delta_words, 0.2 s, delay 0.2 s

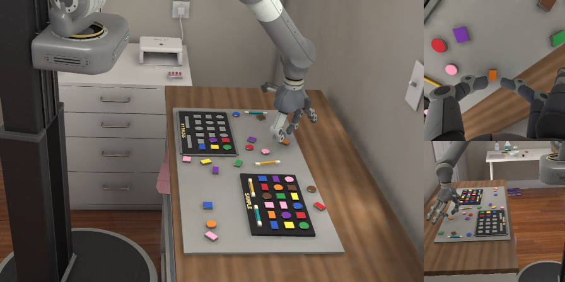R 301 861 1496, 3 100 4, 60 -6 80, 23, tips 0 -24 158, 30 125 156, 0 22 160, -30 125 157. Base. Camera 899, 4 52 86, 100 -8 0

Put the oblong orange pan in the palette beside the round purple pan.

R down 17 near 1 cw 1 close 2t500502500i500500500m500498500r500500500 B500500500
